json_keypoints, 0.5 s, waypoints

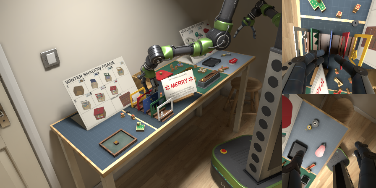R 502 -256 1015, 13 0 -99, -51 -86 -6, 126, tips 0 -75 146, 12 74 147, -12 74 147. L 188 692 953, -6 0 -100, 91 41 -6, 25, tips 0 22 146, 12 -20 147, -12 -20 147. Base. Camera -852 1083 1590, 82 -26 -51, -36 -93 -9
{"right": {"points": [486.5, -255.5, 1134.5, 538.6, -193.0, 1020.0, 464.6, -318.6, 1011.0], "thumb": [0.0, -74.8, 145.6], "index": [11.5, 73.6, 146.7], "middle": [-11.5, 73.6, 146.7]}, "left": {"points": [195.3, 692.9, 1073.1, 208.2, 701.4, 952.0, 167.7, 683.2, 954.6], "thumb": [0.0, 21.6, 145.7], "index": [11.5, -20.0, 146.7], "middle": [-11.5, -20.0, 146.7]}, "base": [0.0, 0.0, 0.000]}

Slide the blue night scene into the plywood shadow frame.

{"right": {"points": [486.0, -256.0, 1134.5, 538.2, -193.4, 1020.1, 464.3, -319.0, 1010.9]}, "left": {"points": [192.2, 706.8, 1058.1, 199.8, 710.5, 937.2, 168.3, 696.8, 939.7], "thumb": [0.0, 15.6, 145.7], "index": [11.5, -15.0, 146.7], "middle": [-11.5, -15.0, 146.7]}, "base": [0.1, 0.0, 0.000]}
